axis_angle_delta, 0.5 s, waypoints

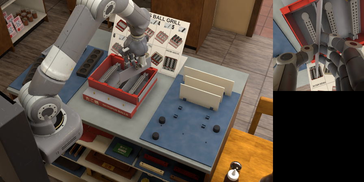R 613 36 1033, 3 9 -100, 22 97 9, 0, tips 0 -11 175, 30 9 177, 0 9 177, -30 9 178. Base. Camera -349 -769 2146, 53 45 -72, 63 -77 -1

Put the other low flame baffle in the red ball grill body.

position: -2.2 11.4 -1.8; rotation: 0.05 0.02 1.00 23.7; thumb: 0.0 2.6 -1.5; index: 0.0 -1.5 -0.7; middle: 0.0 -1.5 -0.7; ring: 0.0 -1.5 -0.7
base: 0.0 0.0 0.0
